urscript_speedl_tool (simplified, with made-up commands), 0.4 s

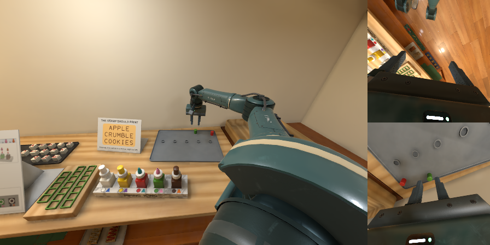R 72 400 651, 2 99 16, -99 0 16, 31. L -318 235 -13, 0 100 0, -67 0 -74, 110. Base. Head -48 31. Camera 515, 0 52 85, 100 0 0

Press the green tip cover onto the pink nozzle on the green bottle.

right: speedl(in_tool([-0.071, -0.011, 0.097, -0.01, -0.02, -0.02]), a=5)
right: rq_move(174)
left: speedl(in_tool([0.000, 0.000, 0.000, 0.00, 0.00, 0.00]), a=5)
left: rq_move(0)
set_base([0.000, 0.000, 0.000])
set_head([0.00, 0.00])
